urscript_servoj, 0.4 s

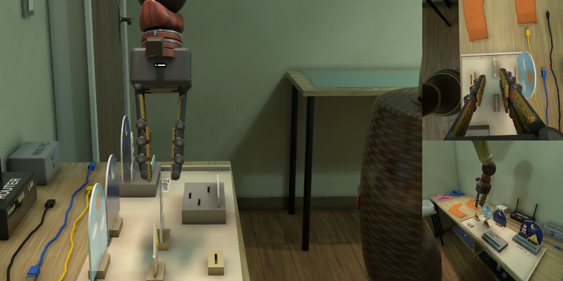R joints -17 19 27 103 41 35 59, 499 250 922, -8 37 -93, 98 22 0, 30. Torso joints 252. Camera 224 1126 1208, 21 -94 -26, -98 -22 0
servoj([-0.2882, 0.3359, 0.4755, 1.8034, 0.7117, 0.6186, 1.0288])
rq_move(197)
set_torso([0.252])

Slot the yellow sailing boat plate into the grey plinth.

servoj([-0.3367, 0.3841, 0.5020, 1.7604, 0.7836, 0.5824, 1.0033])
